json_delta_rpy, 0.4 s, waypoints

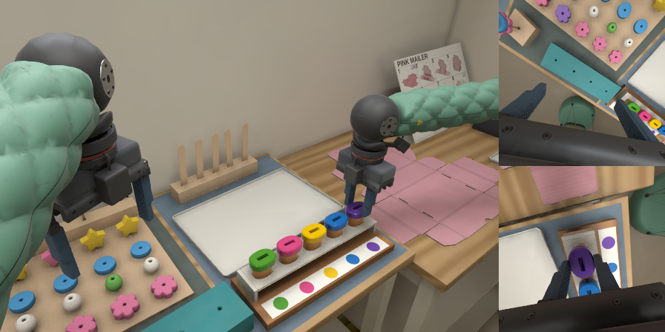R 659 -334 97, 0 0 -100, -92 39 0, 38. L 858 124 273, 0 0 -100, 0 -100 0, 110. Camera 519 324 601, 45 -71 -54, -85 -53 -1

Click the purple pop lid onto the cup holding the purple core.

{"right": {"position": {"x": 0.1, "y": 0.0, "z": -0.1}, "rotation": {"roll": 0.0, "pitch": 0.1, "yaw": 0.0}, "grip": 0.49}, "left": {"position": {"x": -0.2, "y": 0.1, "z": 0.0}}}
